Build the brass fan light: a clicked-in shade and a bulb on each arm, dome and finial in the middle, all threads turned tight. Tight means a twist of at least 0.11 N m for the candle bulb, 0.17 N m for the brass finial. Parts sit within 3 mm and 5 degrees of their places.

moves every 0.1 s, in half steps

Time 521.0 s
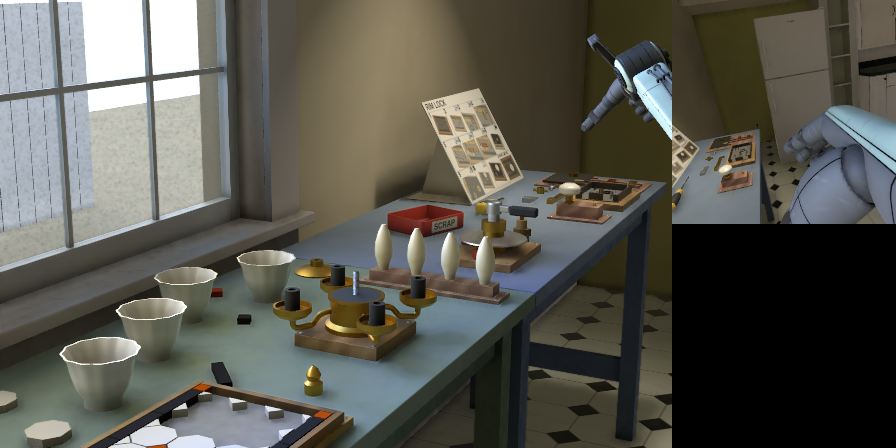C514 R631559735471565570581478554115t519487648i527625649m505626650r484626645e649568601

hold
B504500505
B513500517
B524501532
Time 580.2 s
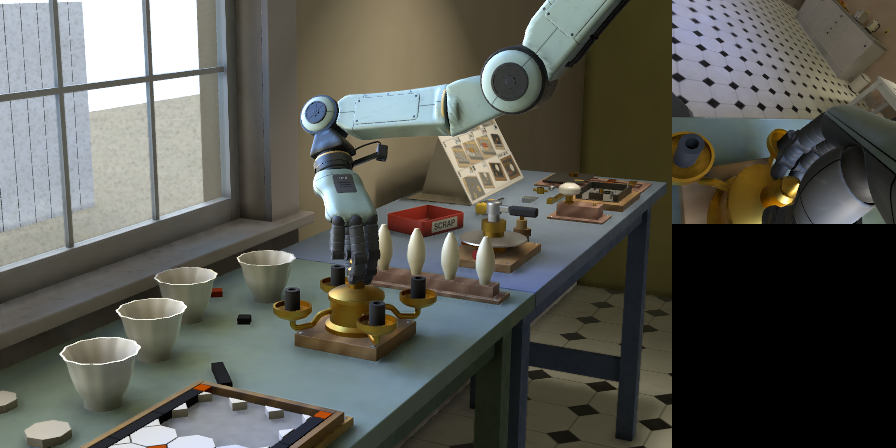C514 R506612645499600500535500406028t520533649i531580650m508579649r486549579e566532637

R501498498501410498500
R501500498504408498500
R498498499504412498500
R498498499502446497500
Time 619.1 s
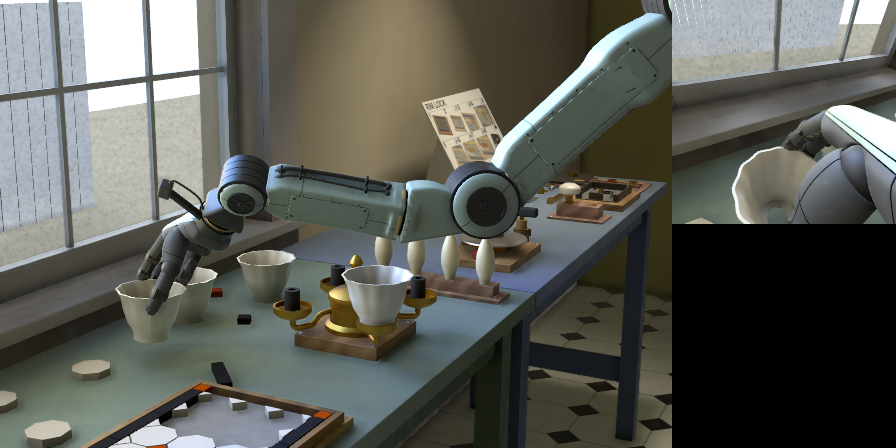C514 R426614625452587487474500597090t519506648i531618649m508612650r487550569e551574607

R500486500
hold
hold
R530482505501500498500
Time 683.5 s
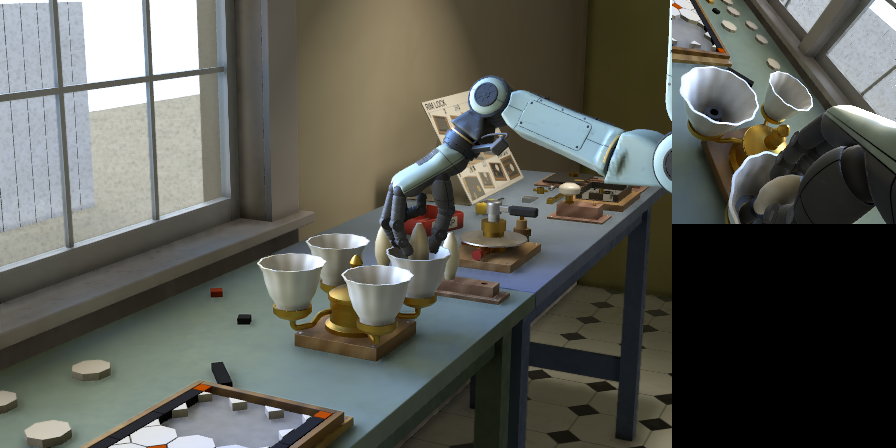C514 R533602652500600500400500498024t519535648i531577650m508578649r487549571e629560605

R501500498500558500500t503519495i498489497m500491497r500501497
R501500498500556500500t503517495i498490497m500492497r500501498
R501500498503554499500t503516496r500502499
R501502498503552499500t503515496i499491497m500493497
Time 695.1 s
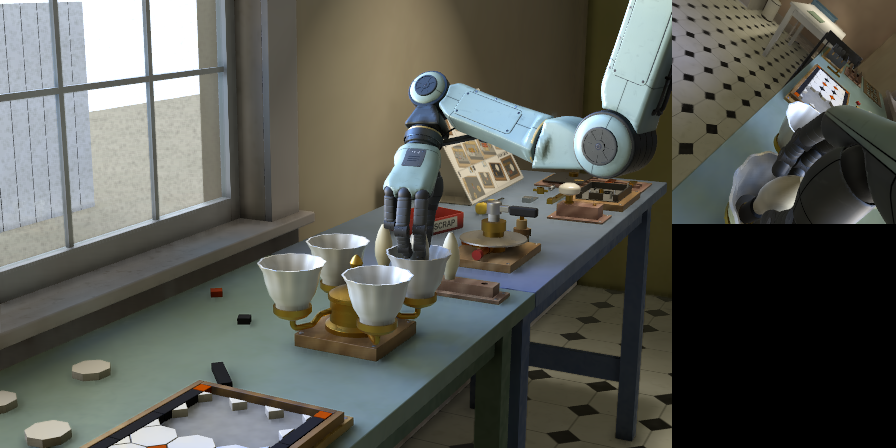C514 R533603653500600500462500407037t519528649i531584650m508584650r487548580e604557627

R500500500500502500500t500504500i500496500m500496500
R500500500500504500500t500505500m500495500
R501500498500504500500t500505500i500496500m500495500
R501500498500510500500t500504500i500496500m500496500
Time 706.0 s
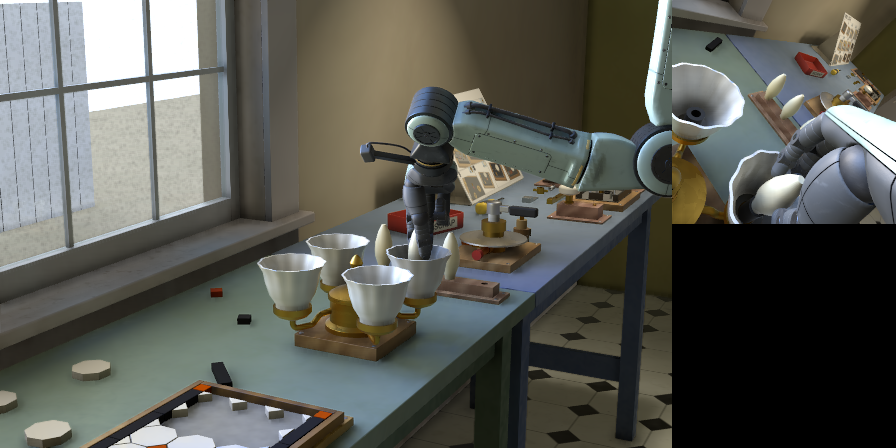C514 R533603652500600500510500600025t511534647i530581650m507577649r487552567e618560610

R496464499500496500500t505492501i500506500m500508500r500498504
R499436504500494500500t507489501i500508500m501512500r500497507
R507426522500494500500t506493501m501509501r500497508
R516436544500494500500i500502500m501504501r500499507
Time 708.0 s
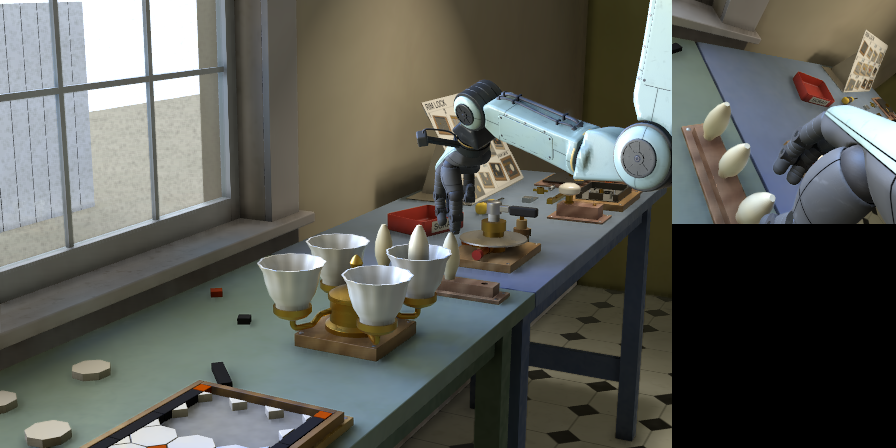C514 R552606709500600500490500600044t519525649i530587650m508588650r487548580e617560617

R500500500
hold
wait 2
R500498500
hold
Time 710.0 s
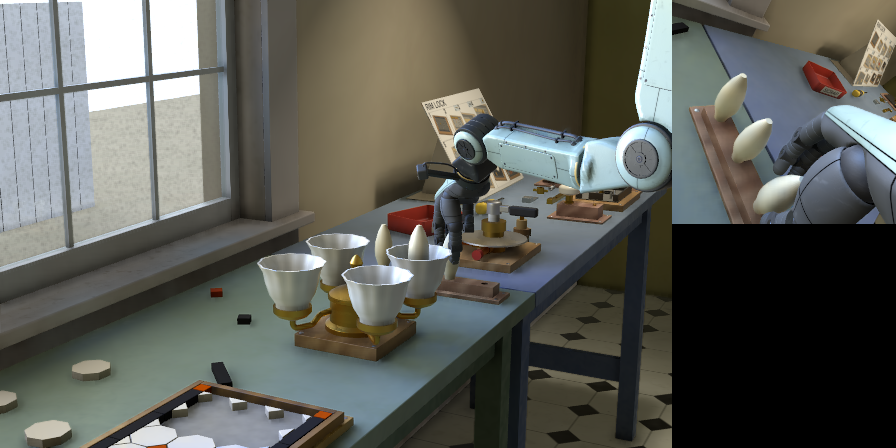C514 R552621709500600500489500599039t519527649i530586650m508585650r487548580e617560616

Rt500505500i500490500m500495500
Rt500505500i500496500m500495500
Rt500501500i500501500m500499500
Rt502516495i499495498m500494497r500500498
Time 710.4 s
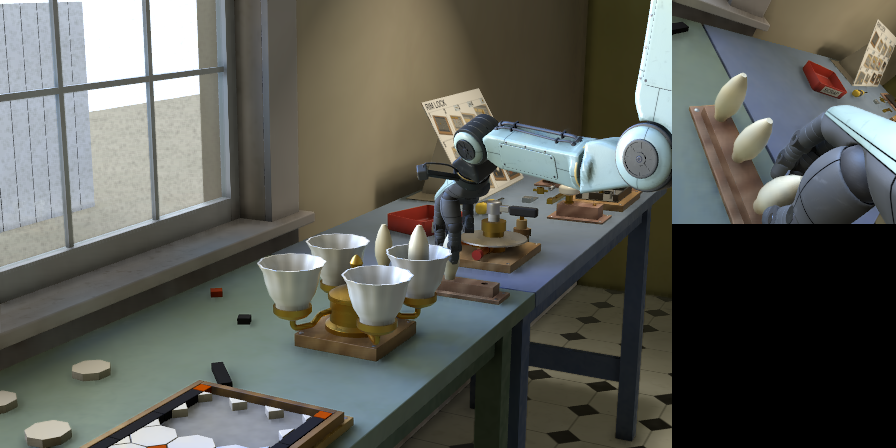C514 R552621710500600500489500599028t519532649i530579650m508580650r487548580e617560616

R501498498t503527491i499488496m499488495r500500496
R501488498t502523493m499489496
R500476500t502525491i499487496m499487495r500500496
R499456502r500500497
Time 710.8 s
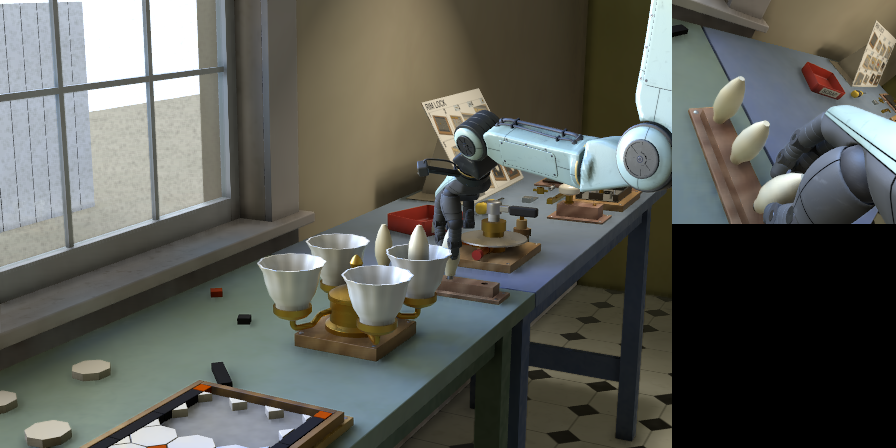C514 R552618709500600500489500599024t519536648i531579649m507579649r487548575e618560616

R500444500t502524492i498488497r500500497
R500460500t503525491i498487496m500487495r500501497
Rt503528490i498486496m500486494r500501497
Rt503526491m500487495r500501497
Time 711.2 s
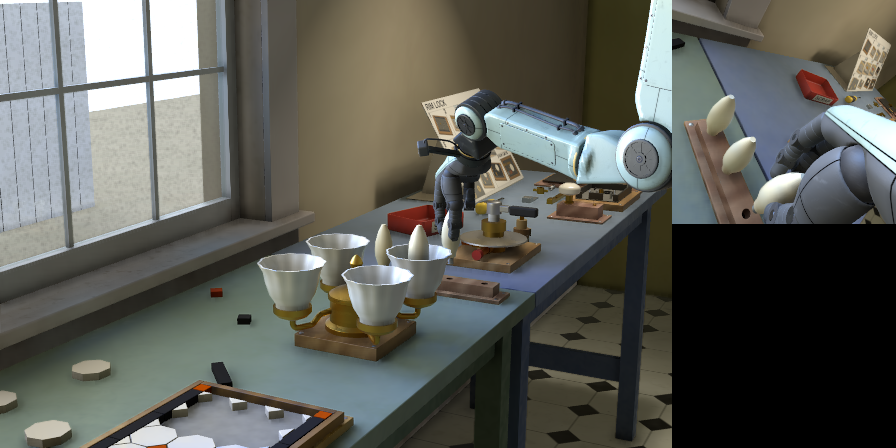C514 R552610709500600500489500599024t519536648i531579649m508579649r487549571e617560616

Rt502521493i498489497m500489496r500501497
Rt502520494i498490497
Rt502519494m500490496r500501498
R497484493500488500500r500502499
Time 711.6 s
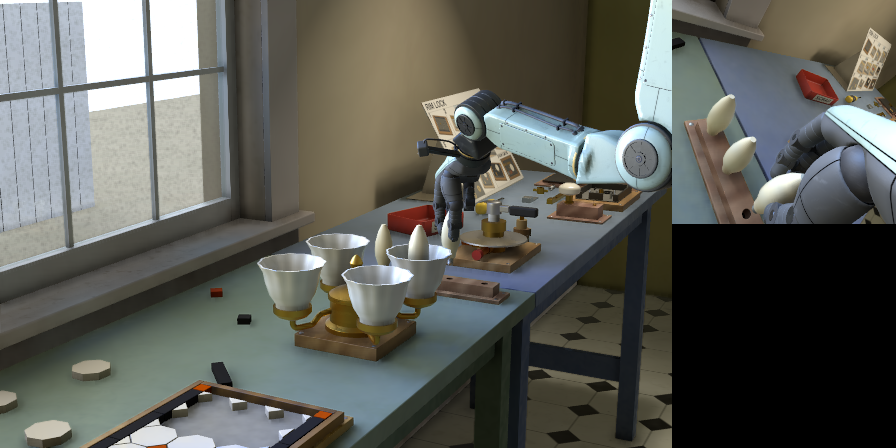C514 R552610709500600500489500599024t519536648i531579649m508579649r487550568e617560616

R491456484500466500500
R483440467500448500500
R475438450500438500500t502520493
R470446440500436500500t502523492i498488496m500488495
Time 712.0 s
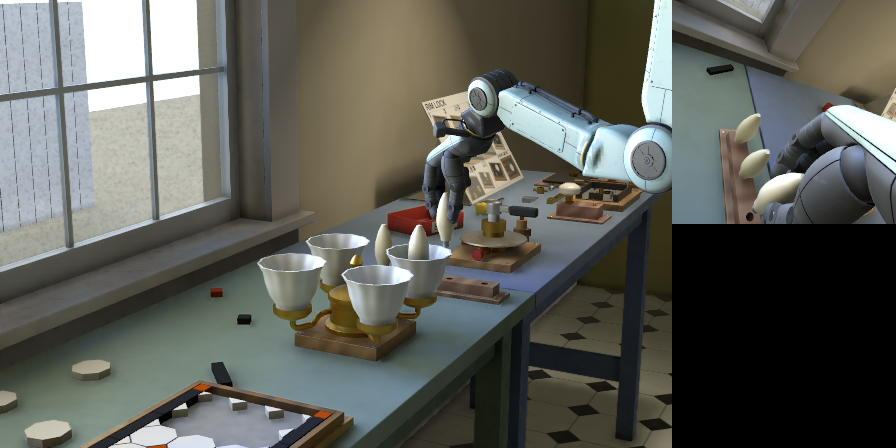C514 R548599703500600501456500590024t519535648i531578649m508579649r487552567e620560613

R465454434500434500500t503527491i498487496m499487495
R464460428497434501500t503530489i498485496m499485494
R465464426497434501500t504531488i498485495
R466468425497434501500t504532488i497483495m500483493
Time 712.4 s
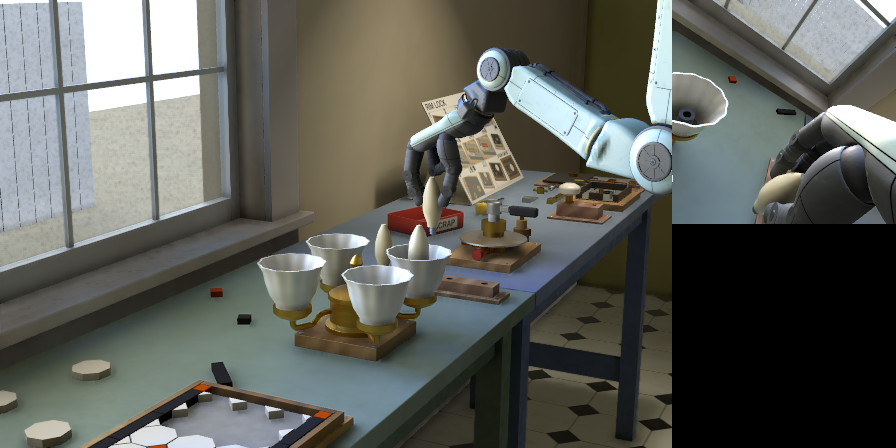C514 R541590688500600501418499558023t519536648i531578649m508579649r487552567e621560612

R465470422497434501500t504530489i497484495m500484494
R465470422497434501500
R465468422496436502500t503528490i498486496m499485494
R465470422496436502500t503527491m499486494
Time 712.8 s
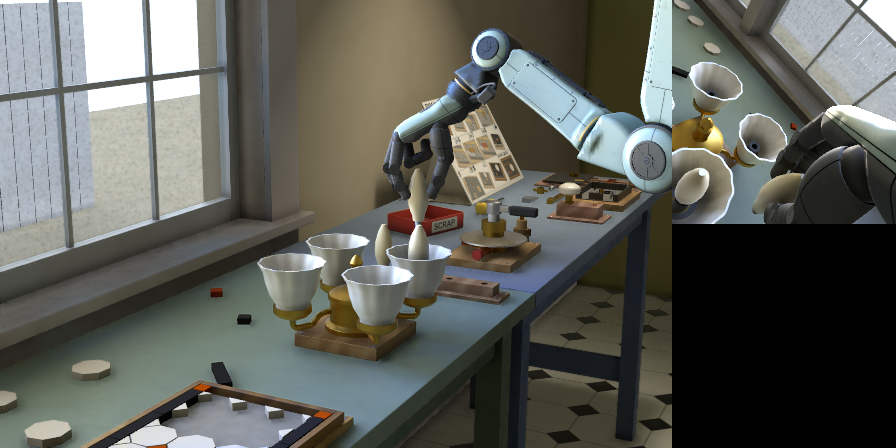C514 R533583671499600501401499512024t519536648i531578649m508579650r487552567e619560614

R468472421497434501500t503525492i498487496m500487495
R468472421497434501500t503524492
R468476419496434499500i498488496
R468480419497434498500t503523493i498488497m499488496
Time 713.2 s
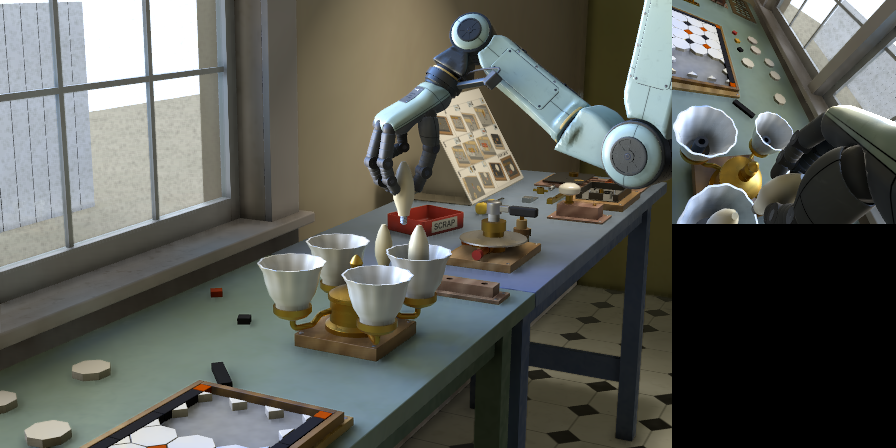C514 R526577653499600500407499463024t519535648i531578649m508579650r487552567e611559620

R469484417497434498500m499488495
R470492415496436499500
R470504415496436499500
R473518417497434501500t502522494i499489497m500489496
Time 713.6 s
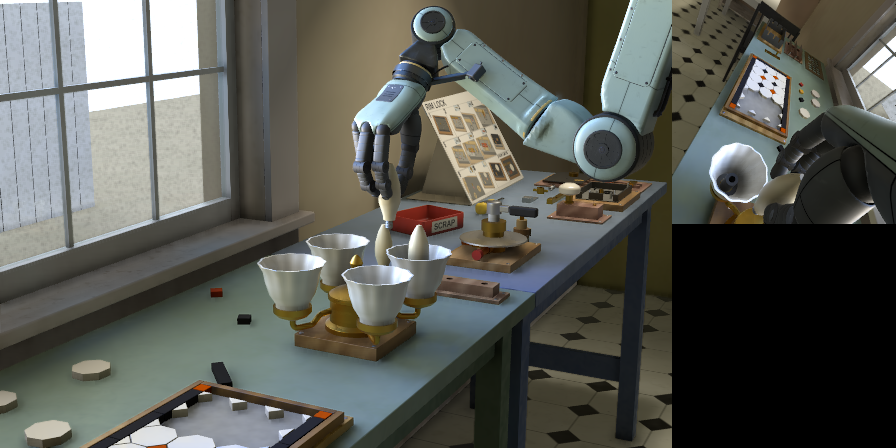C514 R519575635499600499436499423024t519535648i530578650m508578649r487552567e601557623

R476536424497434501500t502521494
R480558436498436499500i498490497m500490496
R484582451498438499500t502519494
R491584467498446499500t502518495i498491498m500491497
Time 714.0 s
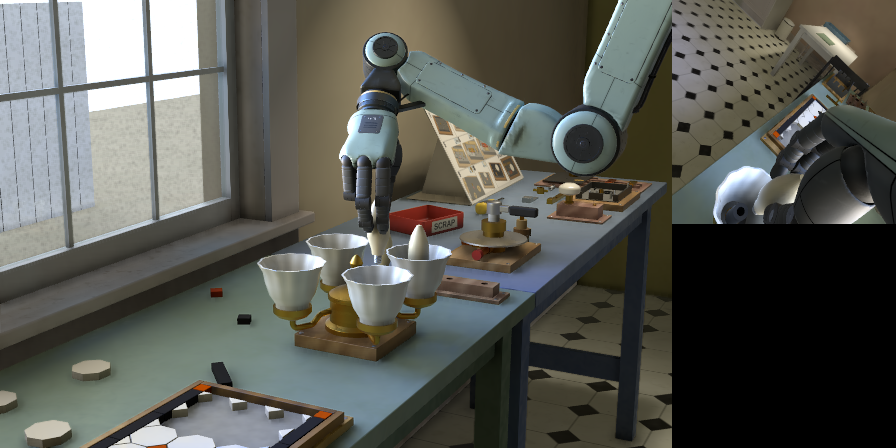C514 R515588621500600499480499402024t519535648i530578650m508579650r487552567e592554622

R496568485498458499500i499491497
R501544496500474500500
R502518501499490502500t502517495
Rt501514496i499493498m500492497
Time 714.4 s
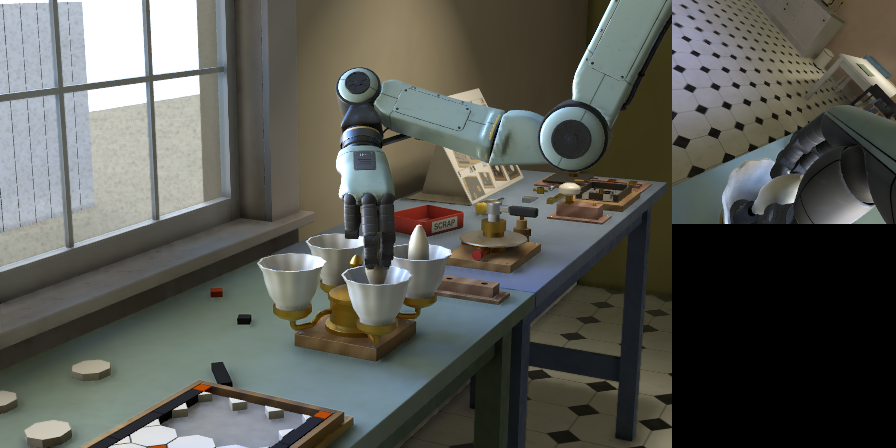C514 R514598619501600498501498400024t519535648i531578650m508579650r487552567e588553622

Rt501512497m500493498
Rt501513496m500493497
R500506500500498500500t502515496m500492497
R501514498500492500500
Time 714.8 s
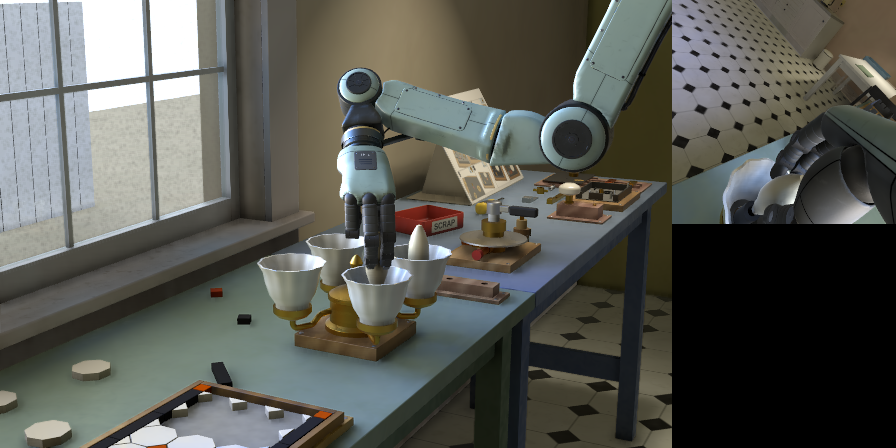C514 R514598619501600498502498400025t519534648i531578650m508579650r487552567e588553622

R501516498500490500500t502517496i498492498
R500516500
R500512500502498501500
R500506500
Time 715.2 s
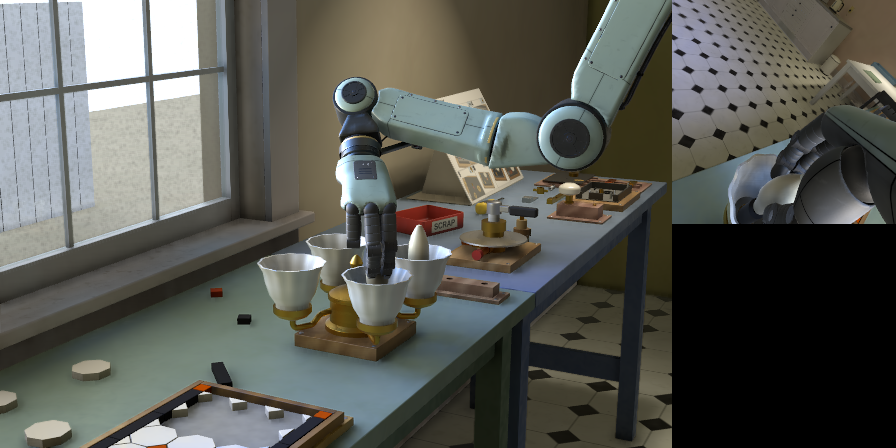C514 R514602619501600498507498400025t519535649i530578650m508579650r487552567e588553622

hold
Rt502519494i499490497m500491496
Rt502520494m500490496
R500504500500522500500t502521494i499489497
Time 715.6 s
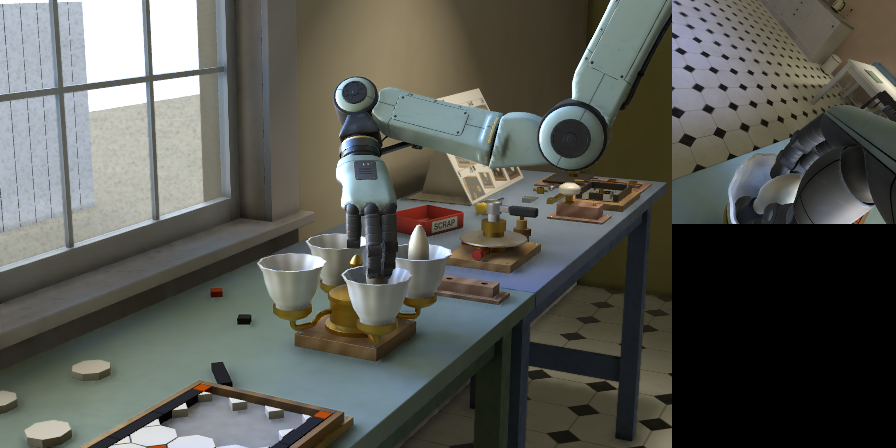C514 R514602619500600498505498400024t520535649i531578650m508579649r487552567e588553622

R503504499500562500500t502522493i498489497m499489496
R503504499500588500500
R504504498500596500500t502521493
R502504497500594500500
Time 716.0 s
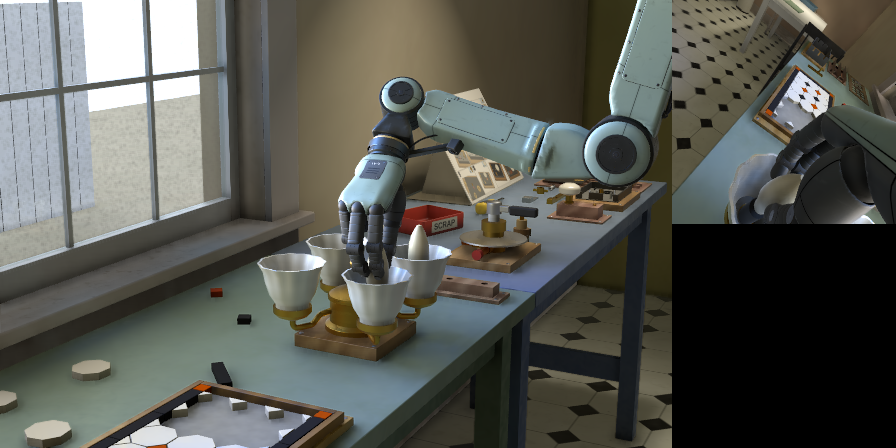C514 R515602619500600498444499417024t519535648i530578650m508579649r487552567e604558618

R501504498502588501500
R501504498501582503500t503523493i498489497m500488496
R501502498501574503500t503524493
R501502498500568500500
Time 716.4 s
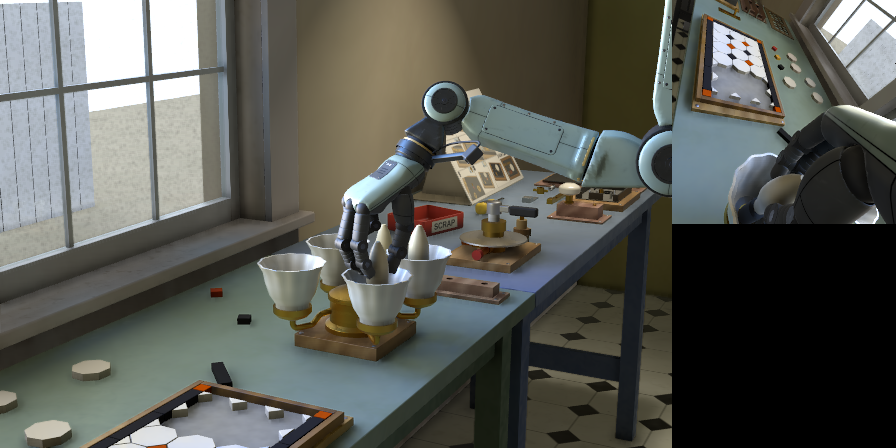C514 R515602619499600499408499462024t519535648i530578650m508579650r487552567e621560610

R499504497500562500500m500488495
R499504497502558501500t503522493m500489495
R501502498502556501500
R501502498502556501500t503521494i499490497m500490496
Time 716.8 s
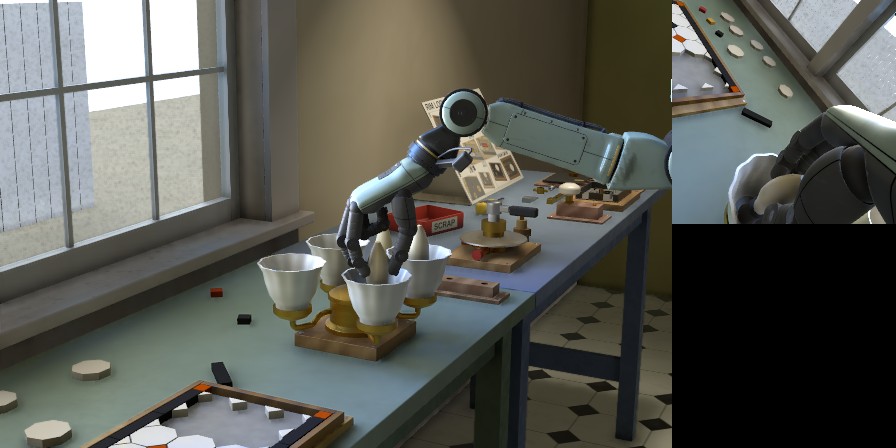C514 R515602619498600500400498505024t519535648i530578650m508579649r487552567e629560608

R499504497500554500500
R499502497500554500500
R498502499500554500500
R498504499502556501500
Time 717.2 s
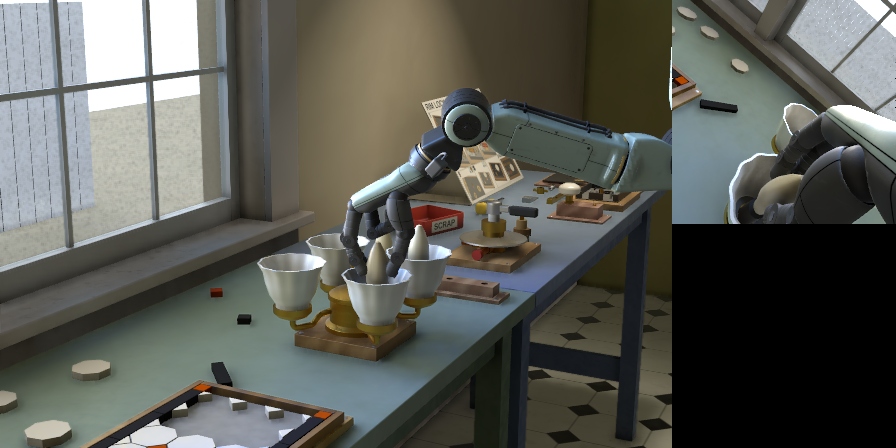C514 R515602618498600501410498544024t519535648i531577650m508579649r487552567e630560609

R499502497502558501500
R498502499500562500500
R498504499500568500500
R498504499500574500500
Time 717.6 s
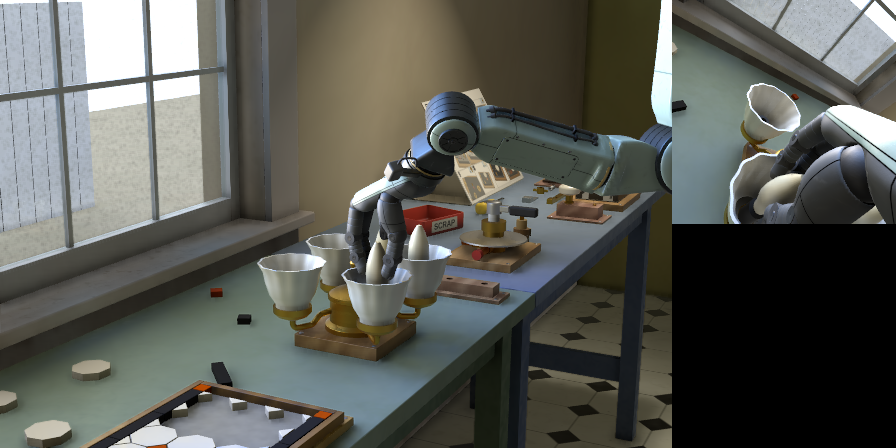C514 R515602618498600502441498581024t519535648i531578650m508579649r487552567e622560609

R498504499501580498500
R497504498499584497500
R496504499499588497500
R497502501501578498500
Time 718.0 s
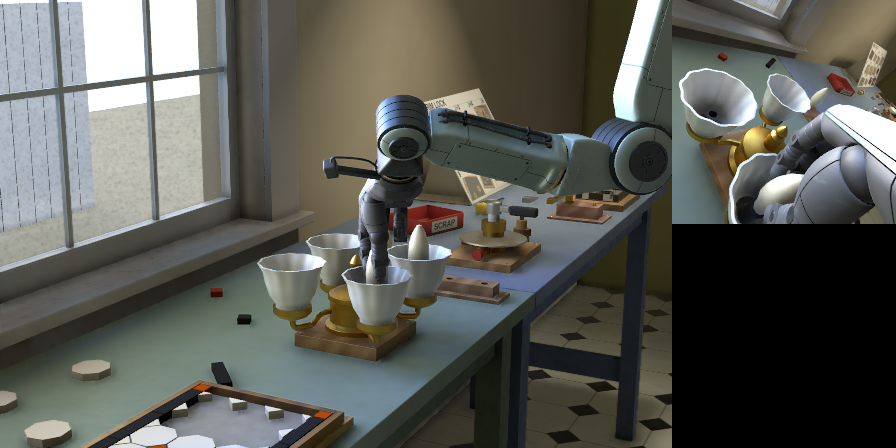C514 R514602618500600502500498600024t518535648i531578650m508579649r487552567e604558605

R498502499501544498500
hold
hold
R502502501497498501500t504517495i498491497m500490496
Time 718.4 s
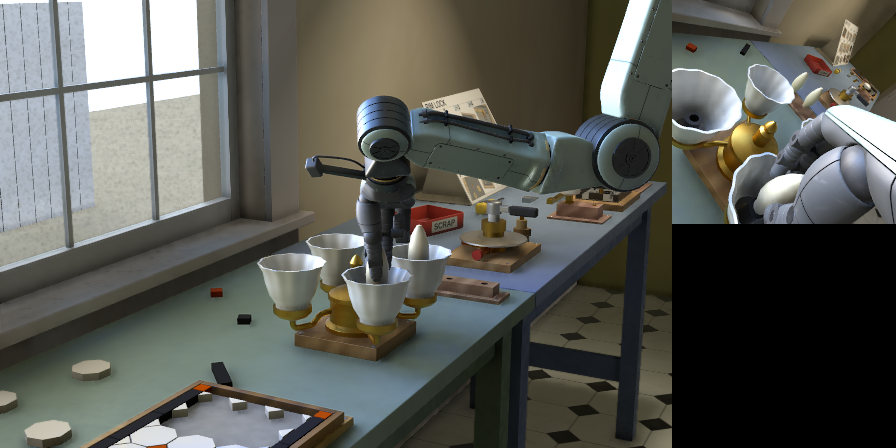C514 R514602618500600502512498599024t519535648i531578650m508579649r487552567e598557604

R502502501496498499500t501507498i499496499m500496499
R502502501496498499500t499500500i500501500m500501500
R500502500498496499500t499500500
R500502500500492500500t499500500m500501500
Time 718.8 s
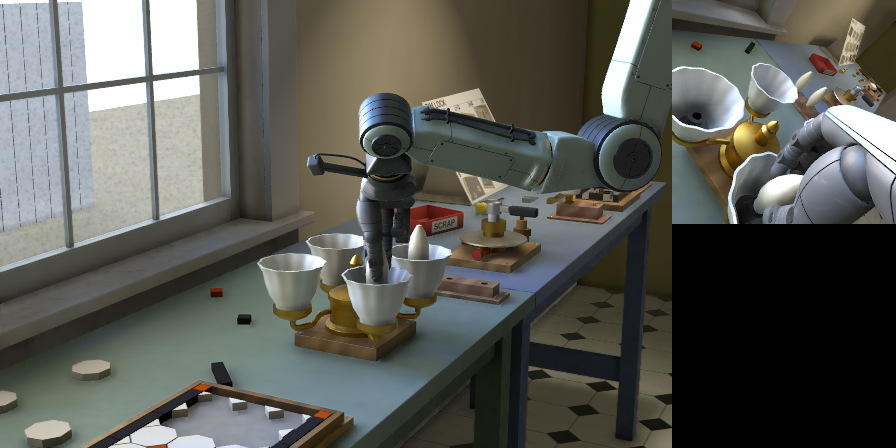C514 R514602618500600500509500600028t519533649i531579650m508580650r487552567e599557604

R500502500500484500500t499500500i500501500m500501500
R500500500500456500500t499498500i500502500m500502500
R502498501500426500500t499496500i500504500m500504500
R503498502500416500500i500503500m500504500
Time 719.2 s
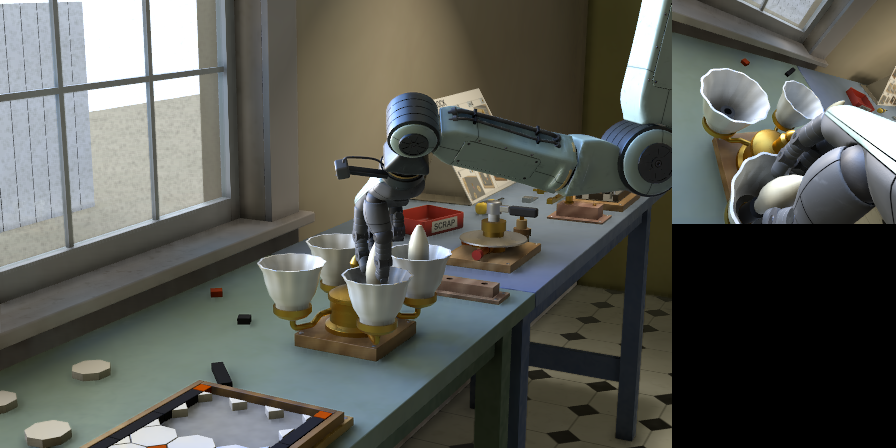C514 R514602618501600500470500595034t518530649i531583650m508584650r487552567e608559606

R504498501499418502500t501497500i500501500m500502500r500498503
R501500498499422502500t501499500m500499500r500497507
R500500500499428502500r500497508
R499498502501434503500t501500500i500501500r500499507
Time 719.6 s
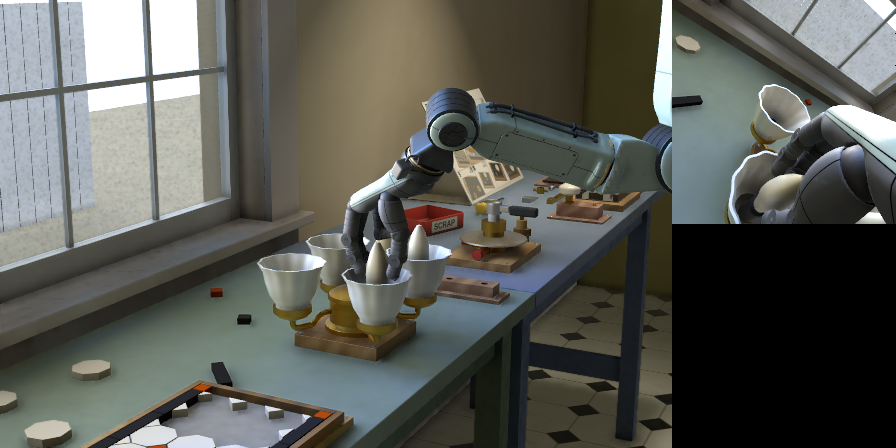C514 R515602618501600500423501564036t519529649i531583650m508584650r487549575e623560609

R499498502501438503500r500500505
R500498500499440502500r500500503
R502500501499442502500
R499500502499444502500r500500501
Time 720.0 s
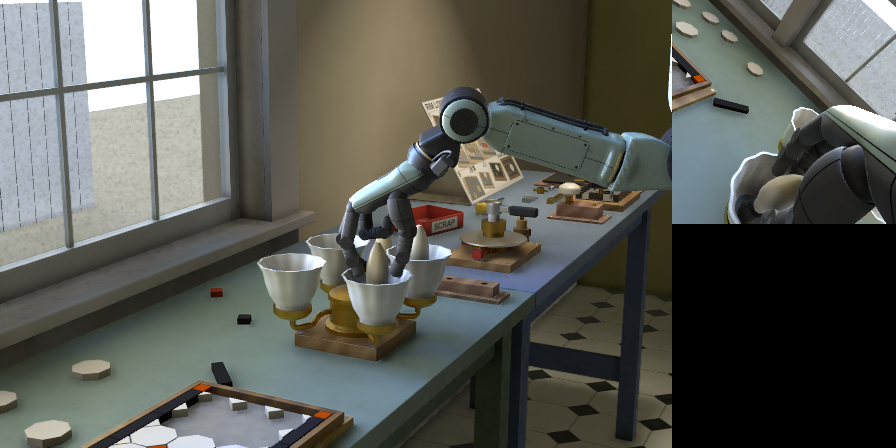C514 R515602619501600501403500524036t519528649i531584650m508584650r487549579e629560609

R499500502499446502500
R499500502499446502500
R499500502498444499500
R499498502498442499500
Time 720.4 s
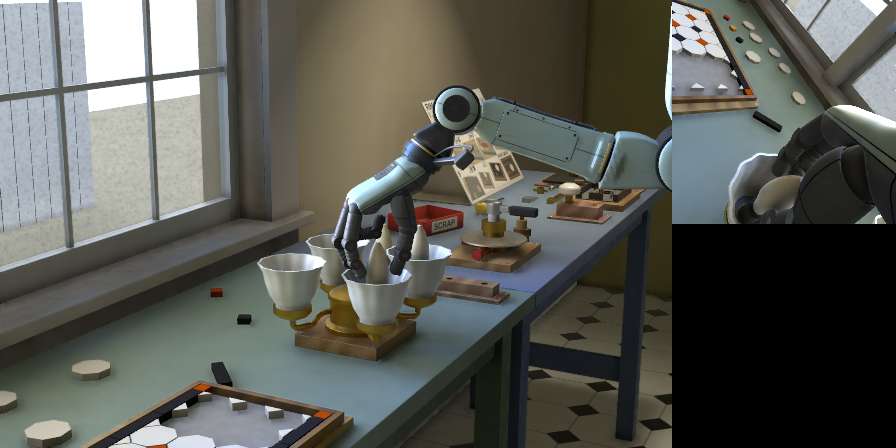C514 R514602619500600500402500481036t519529649i531584650m508584650r487549580e626560609

R500500500500440500500
R500500500500436500500
R502500501501430498500
R499500502499424497500
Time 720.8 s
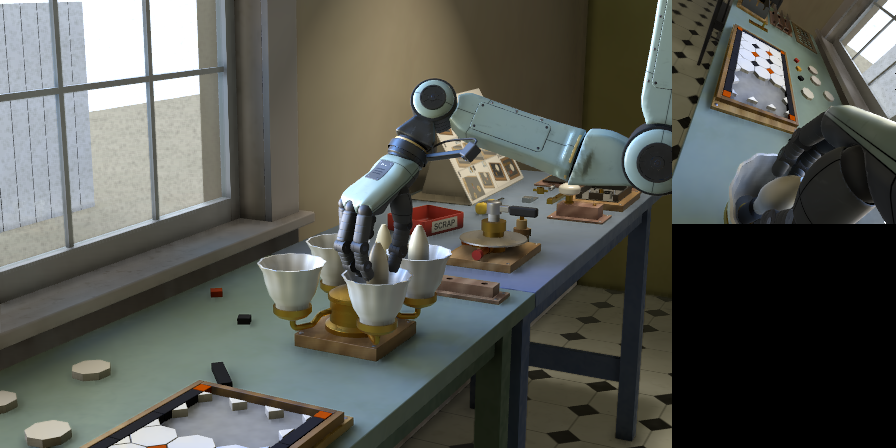C514 R515602619500600501423500436036t519529649i531584650m508584650r487549580e616560612

R499500502498418499500
R498500503498412499500
R499500502499406497500
R498500499501404498500
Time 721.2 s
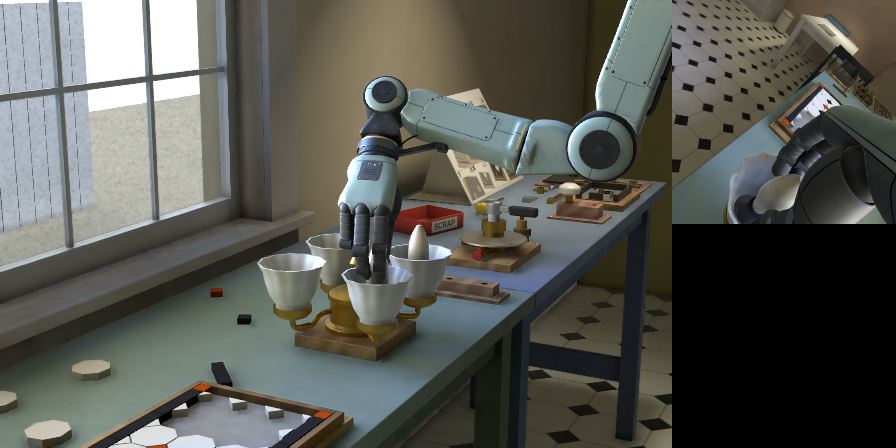C514 R514602619499600500481500402036t519529649i531584650m508584650r487549580e598556619

R498500499501422498500
R500500500499462497500
R501498498499490497500
hold
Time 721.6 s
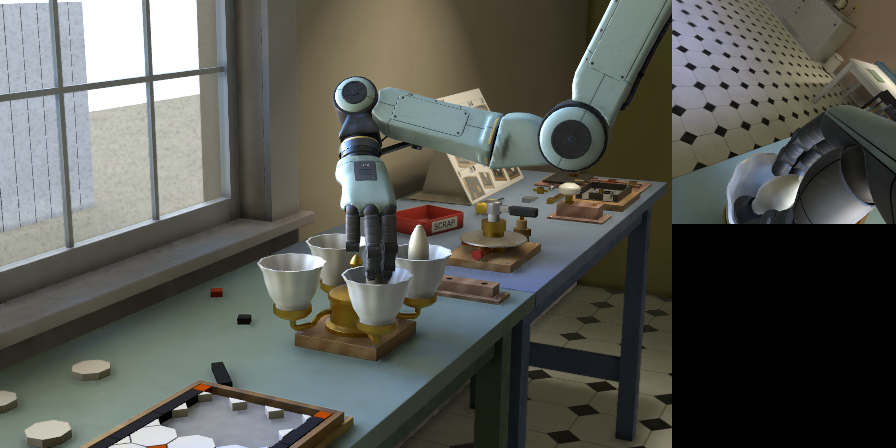C514 R514602619500600500508500400036t519529649i531584650m508584650r487549580e588553622

R502500501
Rt500504500i500498500m500497500
R500502500501502498500t500506500i500496500m500495500
R500502500501504498500i500496500m500495500
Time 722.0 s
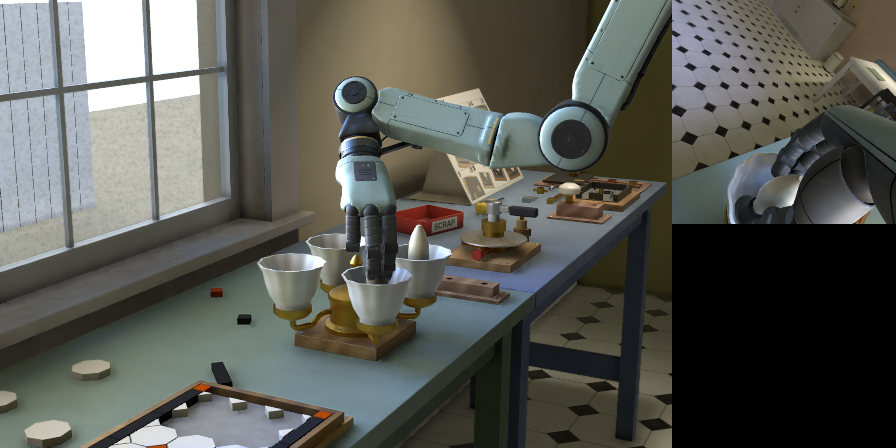C514 R514602619501600500507500400030t519532649i531582650m508581650r487549580e588553622

Rt500501500i500496500m500496500
R502500501500506500500i500499500m500499500
R502500501500512500500t501516495i499494498m500493497r500500499
R502500501502532501500t503533489i498486496m499485494r500500496
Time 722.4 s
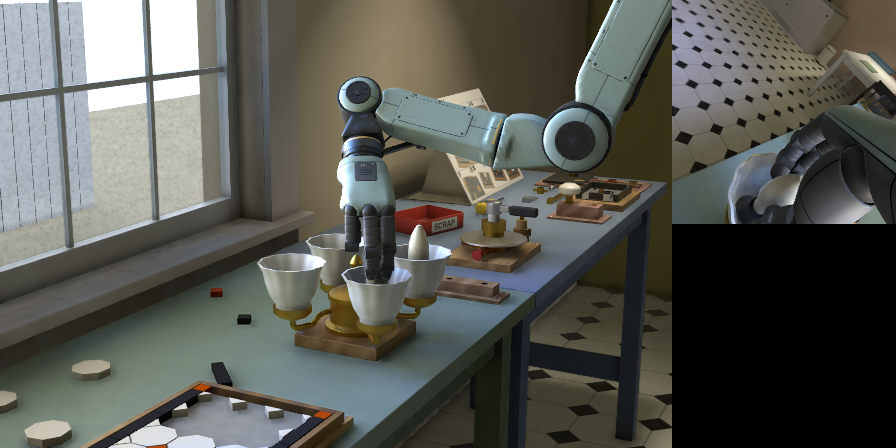C514 R514602619501600500498500400025t519535648i531579649m508579650r487549579e589553622

R501500498502566501500t505540483i497482494m499481491
R501500498499590502500t505537485r500500496
R501500498499594502500t505535486i498483495m499482492r500500497
R501500498502590501500t504532488i498485495m499483493r500500497
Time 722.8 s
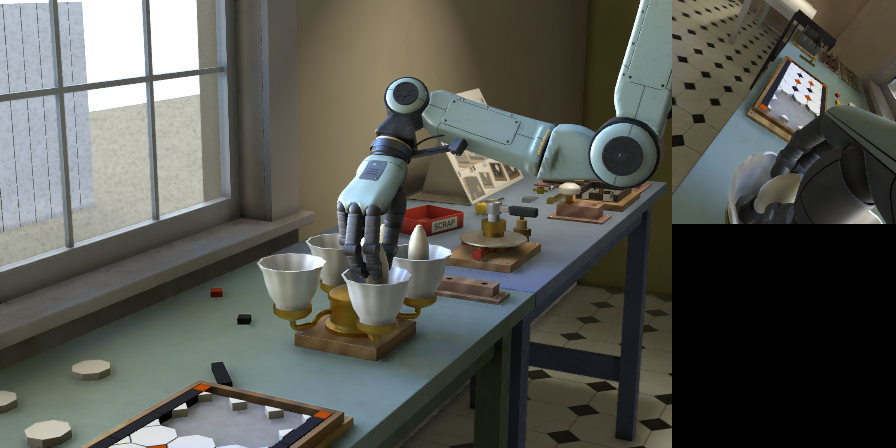C514 R515602619501600500438500421023t519536648i531578649m508579650r487549574e605558617

R501500498502584501500t504529490i498486496m499484494r500501497
R501500498502576501500t503525492i498488497m499486495r500501497
R501500498502570501500t503523493i498490497m500488495r500501497
R499500497502566501500t503519495i499491498m500489496r500501497
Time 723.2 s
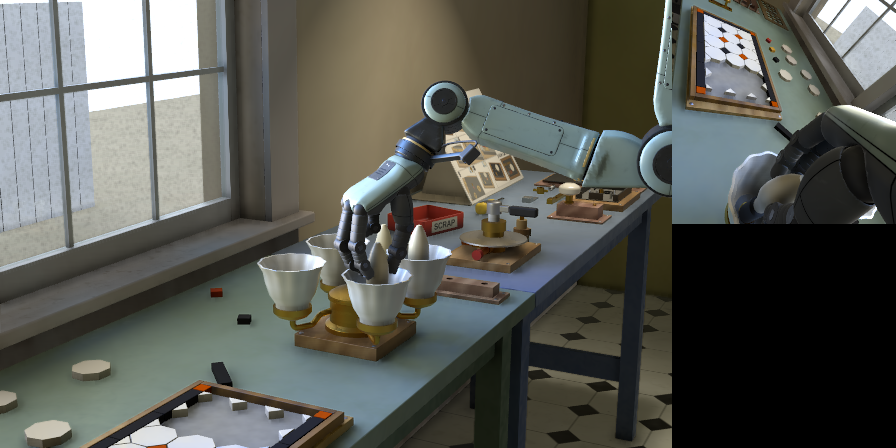C514 R515602619501600500408501461024t519535648i531578650m508578650r487550570e621560610

R499500497502562501500t502518495i499492498m500490496
R501500498502558501500t502517495i499493498m500491496r500501498
R500500500502556501500t502516495m500491497r500501499
R498500499502556501500
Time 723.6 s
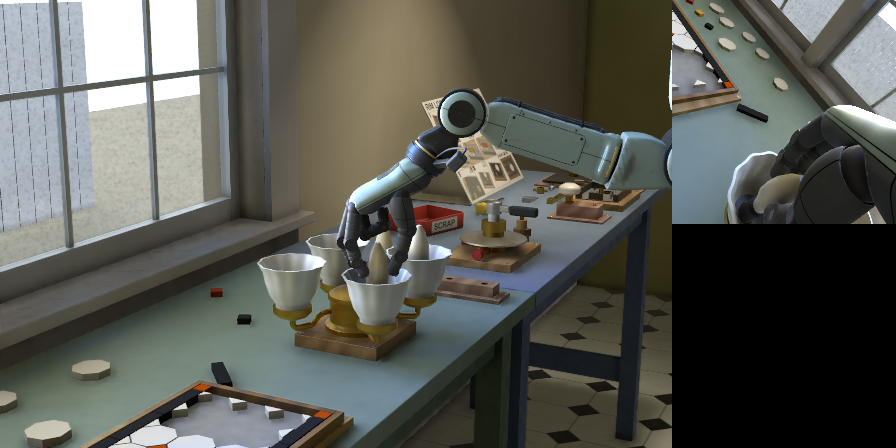C514 R515602619500600500401500511024t519535648i531579650m508578650r487551568e629560609

R498500499502554501500t502519494i498491497m500490496
R500500500500554500500t502522493i498490497m499489495
R500500500500556500500t503523493
R498500499500558500500t503524492i499489497m499488495
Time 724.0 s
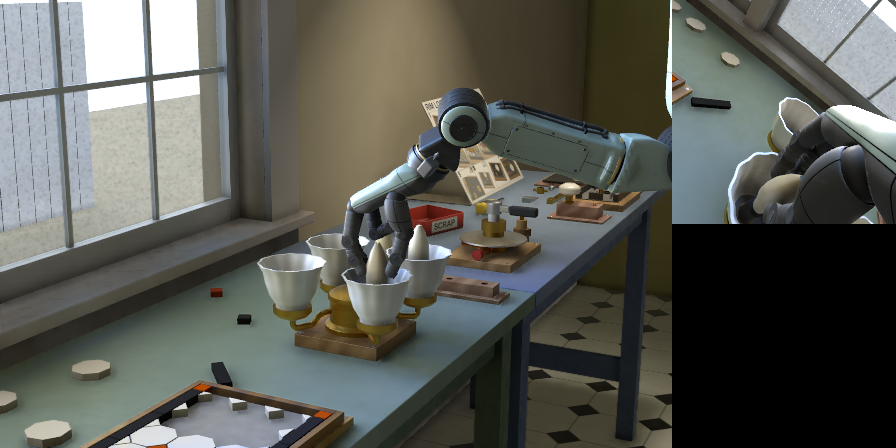C514 R515602619500600500414500551024t520535648i531578649m507578649r487551568e629560610

R498500499500560500500t503525492m500487495
R498500499501566498500t503526492i498488497
R498500499501570498500t502525492i498489497
R498500499500576500500
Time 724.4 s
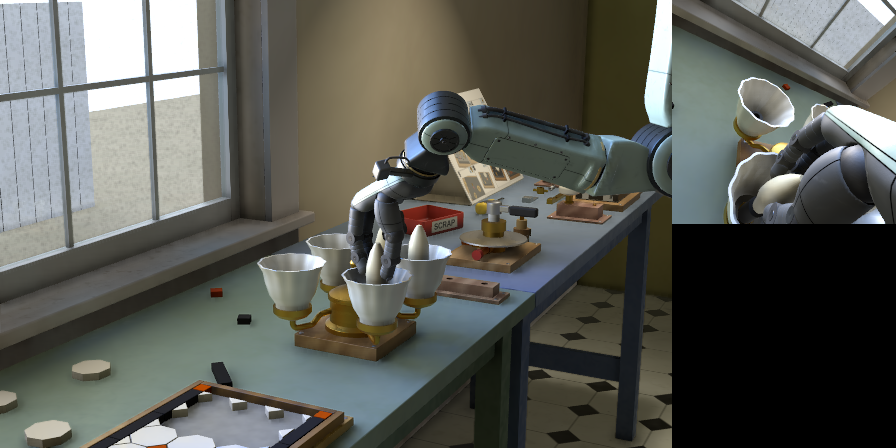C514 R515602618500600500450500587024t520535648i531578650m508578650r487551568e619560609

R498500499500584500500t502523493i498490497m500488495
R497502501499590497500
R497500501499584497500t502521493m500489495
R499500502499552497500t502521494m499489496
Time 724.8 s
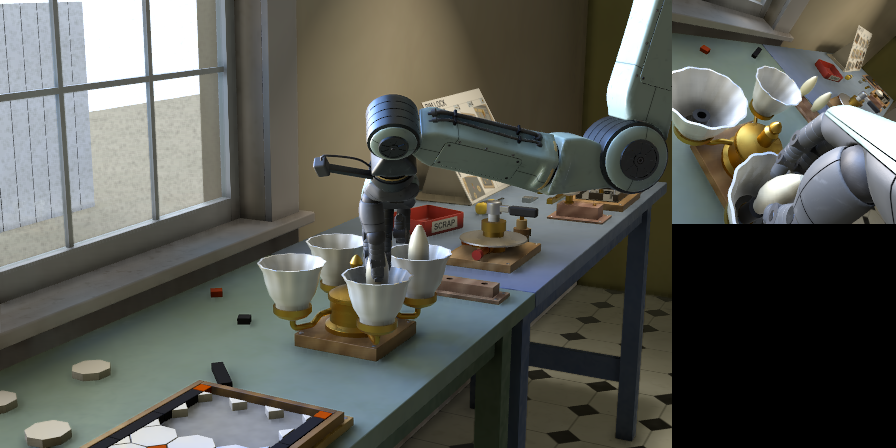C514 R514602618500600501509499600024t519535648i530578650m508578650r487551568e601558605

hold
hold
R502500501i499491498m500490496
R500500500500498500500t501510498i500496499m500495498
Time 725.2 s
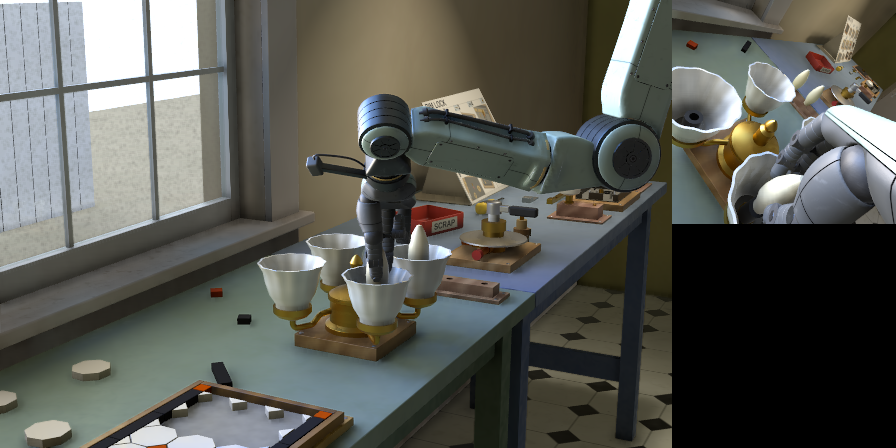C514 R514602618500600500512499599024t519535649i531578650m507578650r487551568e598557604

Rt499500500i499500500m500501500
R500500500498496499500i500501500
R502500501498496499500t500499500m500501500
R502502501500494500500i500501500m500501500
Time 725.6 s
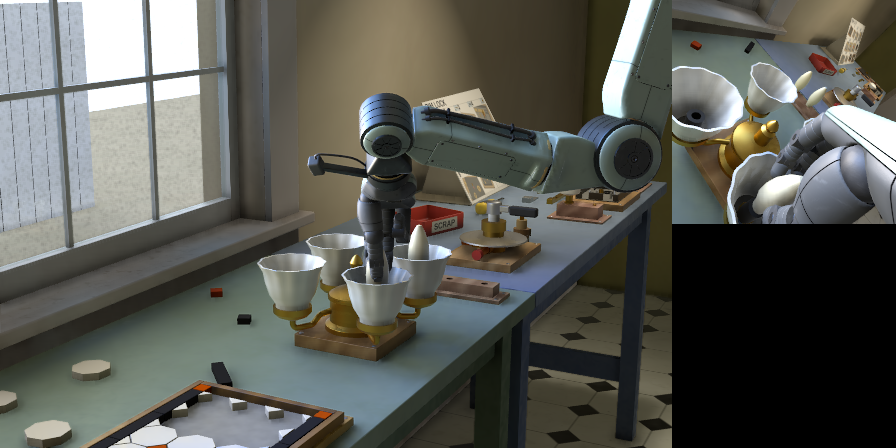C514 R514602618500600500510500600028t519532649i531580650m507579650r487551568e599557604

R500502500500484500500t500499500i500501500m500502500
R500500500500454500500t500496500i500504500m500504500
R502500501500426500500
R504500501500416500500i500502500r500499502
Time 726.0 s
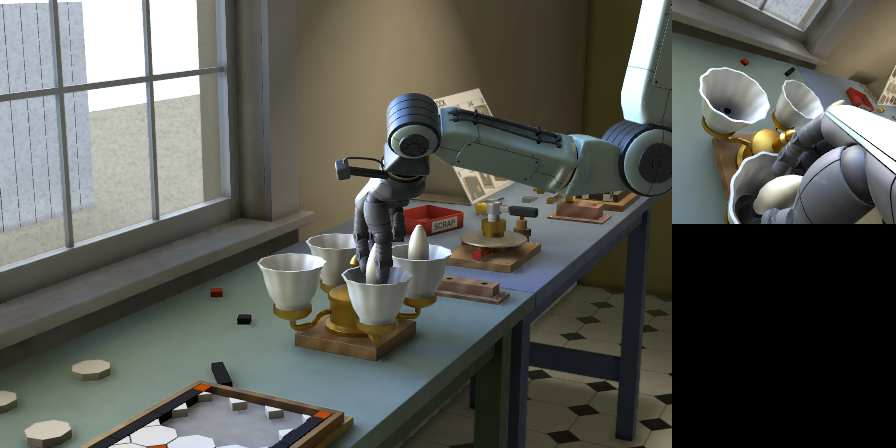C514 R514602619501600500470500595035t519529649i531584650m507583650r487551568e608559606

R503498499499416502500r500499506
R500500500499422502500m501500500r500497508
R500500500499430502500r500498508
R500500500499434502500r500499505
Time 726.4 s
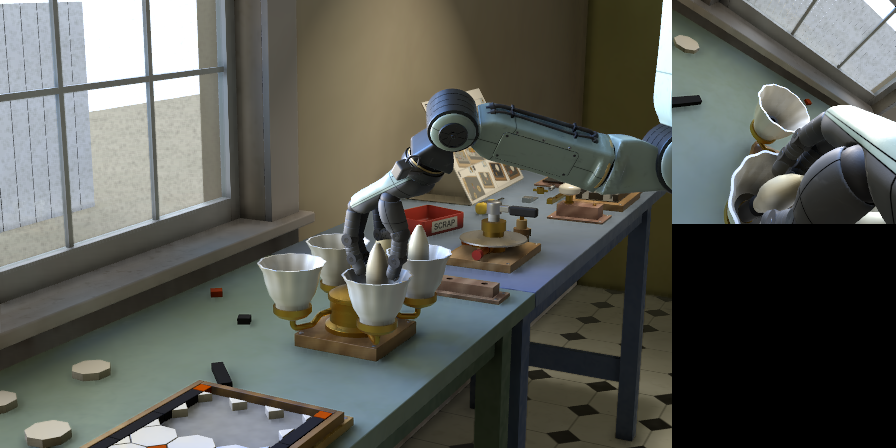C514 R515602618501600500423501564036t519529649i531584650m508583650r487548577e623560609

R500500500499438502500t501500500r500500503
R502500501499442502500r500500502
R502500501499444502500
R499498502499444502500
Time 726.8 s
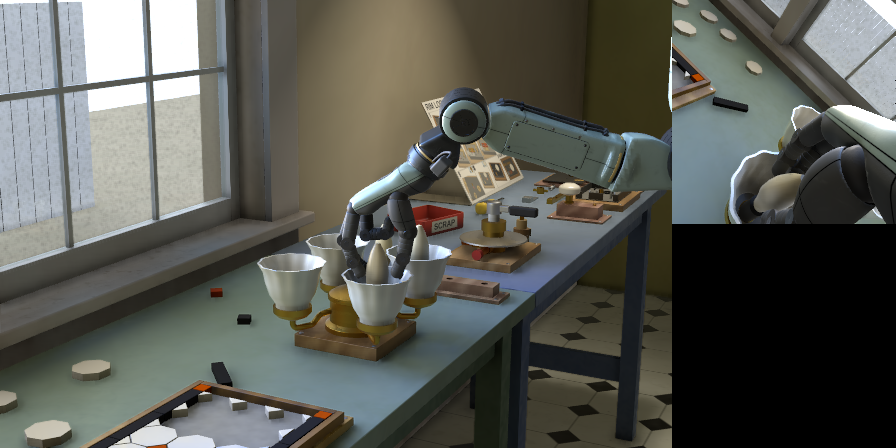C514 R515602619501600500403501525036t520529649i531584650m508583650r487548580e629560609

R499498502499446502500
R500500500499446502500
R500500500500444500500
R499500502500444500500
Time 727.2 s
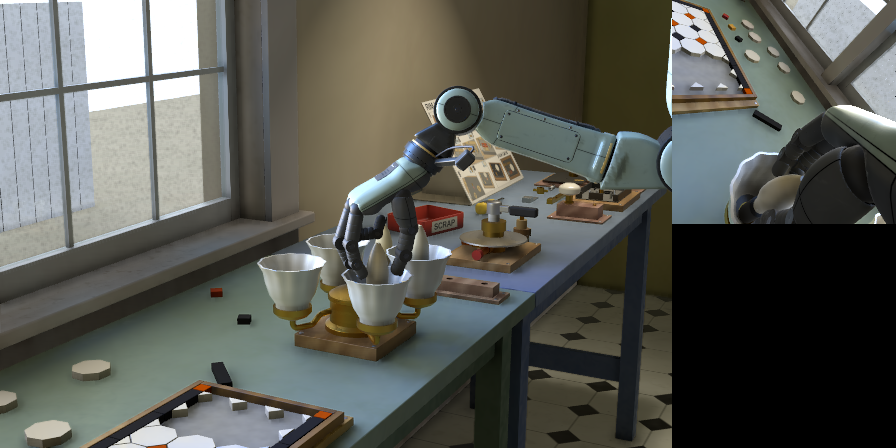C514 R515602619500600501402500483036t520529649i531584650m508583650r487548580e627560609

R499500502500440500500
R499500502500436500500
R499500502498430499500
R500502500499424497500
